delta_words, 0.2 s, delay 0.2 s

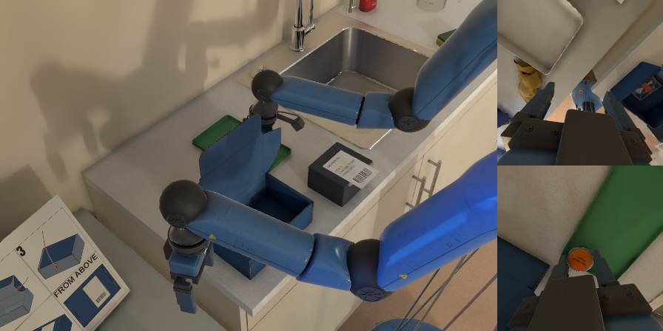R -15 999 1028, -14 99 -1, -2 1 100, 48. L -125 883 578, 0 100 0, 25 0 97, 94. Base. Camera 1049, -2 71 71, 100 3 0

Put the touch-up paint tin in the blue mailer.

R right 53 up 58 away 18 tipnear 4 ccw 4 close 10 L right 0 B500500500
